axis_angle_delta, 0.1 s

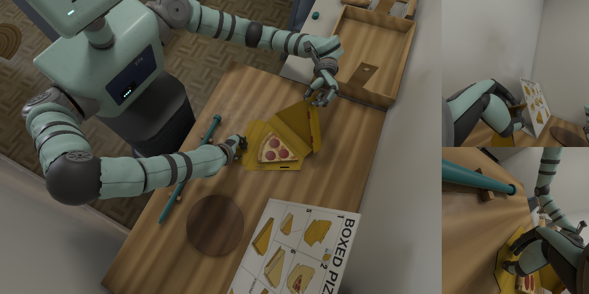R 517 35 836, 39 20 -90, -34 94 6, 21, tips 13 22 104, 18 56 105, 4 56 105. L 627 204 999, -14 -94 -32, -85 28 -45, 0, tips 14 -28 90, 16 -40 91, 5 -38 55. Base. Camera 661 -183 1548, -27 25 -93, 80 59 -8

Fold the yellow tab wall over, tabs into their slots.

right position: 0.1 0.0 -1.1; rotation: 0.00 1.00 0.03 0.6; gripper: 2.7; thumb: 0.8 -0.4 0.1; index: 0.1 0.3 0.1; middle: 0.0 0.0 0.0
left position: -0.6 -3.2 0.0; rotation: 0.90 -0.33 -0.29 7.0; thumb: 0.1 -1.0 -0.5; index: 0.2 0.8 -0.5; middle: 0.0 0.1 -0.1
base: 0.0 0.0 0.0
